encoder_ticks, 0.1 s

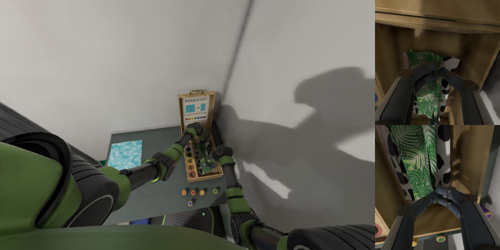R joints -15 -1 89 34 -90 84, 422 -79 63, 4 -10 -99, 35 -93 11, 0, tips 0 -8 145, 12 6 145, -12 6 145. L joints -17 24 53 42 -55 109, 599 -5 59, 2 -6 -100, 35 -93 6, 0, tips 0 9 145, 12 -6 145, -12 -6 145. Torso joints 780. Base. Camera 105 15 976, 56 12 -82, 22 -98 0
1873,2033,3057,2431,1019,3007,0,0,-8,145,12,6,145,-12,6,145,1858,2316,2653,2524,1421,3291,0,0,9,145,12,-6,145,-12,-6,145,780,0,0,2048

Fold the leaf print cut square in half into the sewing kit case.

1878,2041,3016,2421,1042,2987,0,0,-6,144,12,4,145,-12,5,145,1853,2339,2583,2556,1464,3248,0,0,6,144,12,-5,144,-12,-4,144,780,0,0,2048
